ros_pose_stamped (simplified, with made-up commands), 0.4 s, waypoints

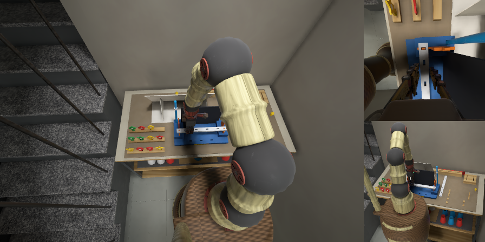R 475 76 124, 0 0 -100, 100 -9 0, 32. Base. Camera 43 184 1035, 48 -7 -88, -14 -99 0
pose: {position: {x: 0.4753, y: 0.0757, z: 0.1242}, orientation: {x: -0.739, y: -0.674, z: -0.002, w: 0.001}}
gripper: {position: 0.0315}
base: {forward: 0.0000, left: 0.0000, turn_left: 0.000}

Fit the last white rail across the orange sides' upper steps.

pose: {position: {x: 0.4769, y: 0.0675, z: 0.2414}, orientation: {x: -0.753, y: -0.658, z: -0.002, w: 0.002}}
